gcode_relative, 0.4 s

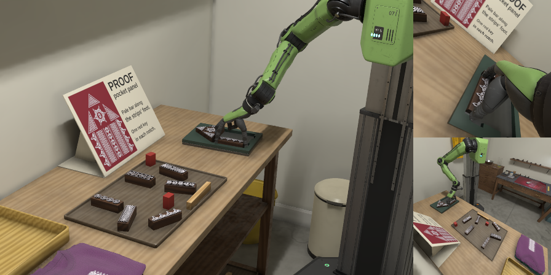R 236 -477 40, -1 0 -100, 37 -93 -1, 94, tips 14 -6 124, 23 103 125, 6 102 126, -10 44 55. Base. Camera 1747 741 854, -69 -61 -39, -67 74 3

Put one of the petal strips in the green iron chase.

G91 G1 X0.0 Y0.0 Z0.0 A0.0 B0.0 C0.0 S96.0
M100 (thumb) -1.2 -18.0 -2.4
M100 (index) 0.0 12.5 -2.9
M100 (middle) -0.1 9.7 -0.6
